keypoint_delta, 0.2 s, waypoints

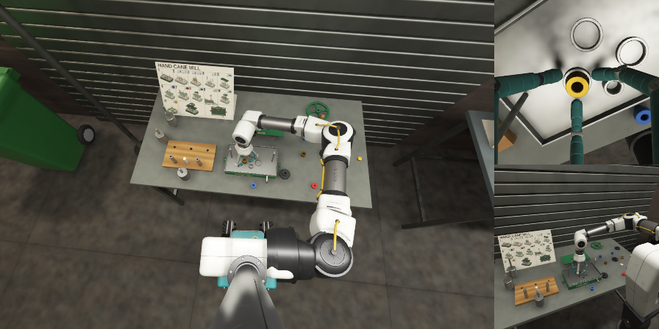R -17 1079 440, 0 100 -1, 41 -1 -91, 40, tips 0 -26 199, 24 14 200, -22 13 200. Base. Camera 1143, 0 93 36, 100 0 0

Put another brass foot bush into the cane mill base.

R503465501498499504502499496t500500500i500500500m501500500
